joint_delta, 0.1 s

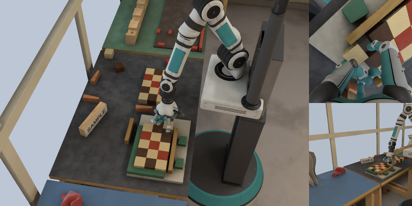R joints -37 22 140 46 15 -11, 318 252 62, -2 22 -98, 100 7 -1, 39, tips 0 28 100, 38 -13 147, 16 22 109, -16 22 109, -39 -12 147. Torso joints 724. Base. Camera 96 1303 1467, 17 -63 -76, -97 -25 -1

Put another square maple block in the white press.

R482509486545503469499t500500500i500500500m500500500r500500500l501500500 B500500500
